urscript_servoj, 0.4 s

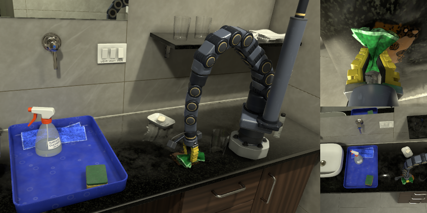R joints -41 17 -7 31 38 5 142, 209 203 844, -12 -11 -99, 78 -63 -3, 8. Camera 97 1122 1462, 24 -87 -42, -95 -31 10
servoj([-0.7207, 0.2996, -0.1160, 0.5435, 0.6674, 0.0934, 2.4782])
rq_move(232)

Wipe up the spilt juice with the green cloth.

servoj([-0.6179, 0.2942, -0.0790, 0.5688, 0.6086, 0.0617, 2.3715])
rq_move(231)
